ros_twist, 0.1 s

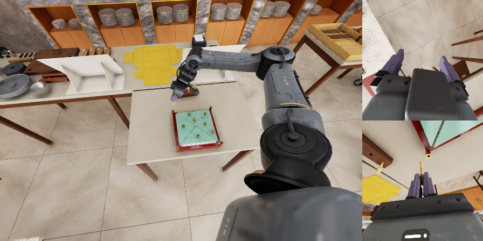R 490 -508 155, 35 11 -93, -31 95 0, 11. L 774 227 284, 50 0 -87, 0 -100 0, 94. Base. Head -61 58. Camera 193 -60 773, 25 -46 -85, -88 -48 0

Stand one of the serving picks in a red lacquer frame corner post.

right_twist: {linear: {x: -0.014, y: 0.074, z: -0.033}, angular: {x: -0.03, y: -0.02, z: 0.09}}
right_gripper: {position: 0.000}
left_twist: {linear: {x: 0.000, y: 0.000, z: 0.000}, angular: {x: 0.00, y: 0.00, z: 0.00}}
left_gripper: {position: 0.094}
cmd_vel: {linear: {x: 0.000, y: 0.000}, angular: {z: 0.00}}
head: {pan: 0.00, tilt: 0.00}
